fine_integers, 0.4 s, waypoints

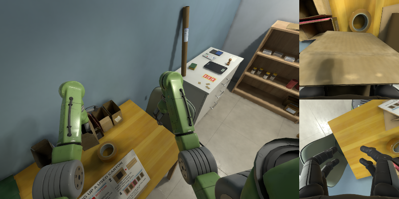R 500 -208 259, 0 0 -100, -18 98 0, 56, tips 19 -36 146, 18 36 147, -18 36 147, -18 -35 146. L 541 218 246, -8 16 -98, -94 -34 2, 107, tips 18 63 149, 18 -60 152, -18 -62 151, -18 61 151. Base. Camera 111 -20 856, 66 -17 -73, -25 -97 0
50032,-20799,25935,2779,-31276,-19,5576,1856,-3598,14639,1842,3578,14669,-1842,3583,14669,-1842,-3543,14620,54059,21778,24608,-24857,17552,2460,10704,1844,6348,14904,1842,-5955,15219,-1842,-6184,15148,-1842,6114,15134,0,0,0

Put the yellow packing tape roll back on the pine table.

50014,-20822,25944,2777,-31266,-24,5609,1856,-3588,14641,1842,3604,14673,-1842,3601,14670,-1842,-3571,14624,57328,32004,24142,-26323,15505,2679,12609,1743,10289,12862,1842,-11088,11989,-1842,-11127,12035,-1842,11116,12018,-3,-3,-3
